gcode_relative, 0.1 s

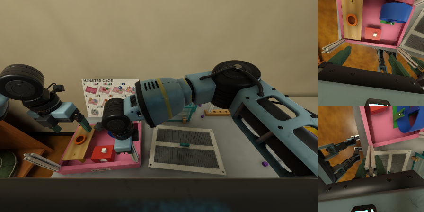R 296 118 1004, 0 1 -100, 100 9 0, 24. L 332 332 1084, 0 -1 -100, 0 -100 1, 110. Base. Head 0 45. Camera 107 0 1436, 71 0 -71, 0 -100 0

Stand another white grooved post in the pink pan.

T1 G91 G1 X0.9 Y-0.7 Z-2.3 A0.0 B0.0 C0.0 S0.0
